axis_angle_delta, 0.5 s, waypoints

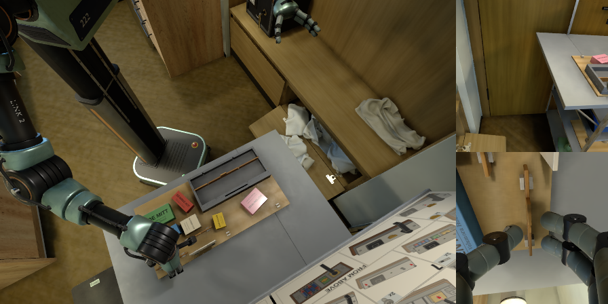R 415 -545 68, -7 -20 -98, 70 -71 9, 15, tips 0 -16 146, 12 15 147, -12 15 147. L 636 268 257, 55 -81 -20, -82 -57 6, 126, tips 0 75 145, 12 -74 147, -12 -74 147. Base. Camera 602 -469 830, -14 38 -91, 96 26 -4

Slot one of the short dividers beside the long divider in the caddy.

right position: 0.0 0.1 -3.9; gripper: 1.5; thumb: 0.0 0.0 0.0; index: 0.0 -0.1 0.0; middle: 0.0 0.0 0.0
left position: 0.0 0.0 0.0
base: 0.0 0.0 0.0
